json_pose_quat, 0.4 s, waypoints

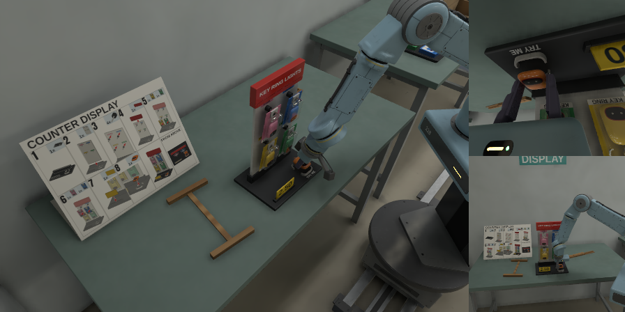R 604 15 47, 21 -25 -94, 75 66 -1, 37. Base. Camera 863 776 850, -5 -71 -70, -100 7 0
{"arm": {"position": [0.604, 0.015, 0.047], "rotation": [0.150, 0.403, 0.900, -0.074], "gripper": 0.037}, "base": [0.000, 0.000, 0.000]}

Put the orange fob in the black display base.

{"arm": {"position": [0.601, 0.013, 0.035], "rotation": [0.133, 0.408, 0.901, -0.067], "gripper": 0.033}}
